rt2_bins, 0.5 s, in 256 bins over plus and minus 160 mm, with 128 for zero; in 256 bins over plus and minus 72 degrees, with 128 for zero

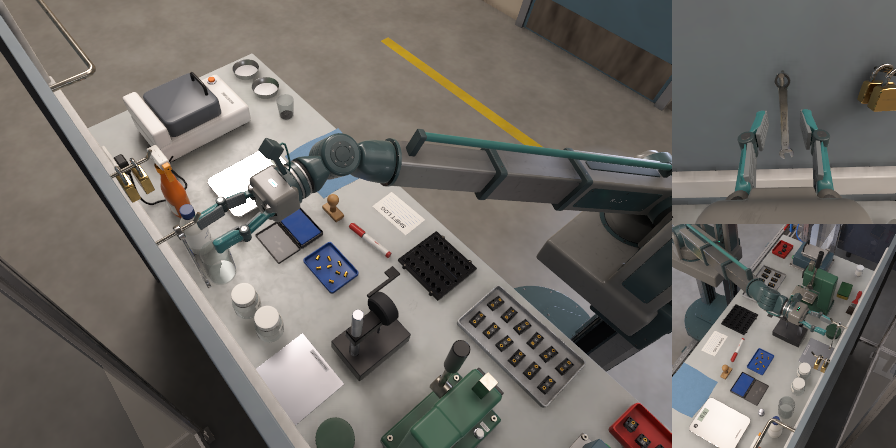R 400 922 457, -1 100 -3, 100 0 0, 42. Base. Camera -12 1018 1042, 44 -35 -83, -62 -79 0

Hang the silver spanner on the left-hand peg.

0 128 71 128 128 128 128 1 128 128 128
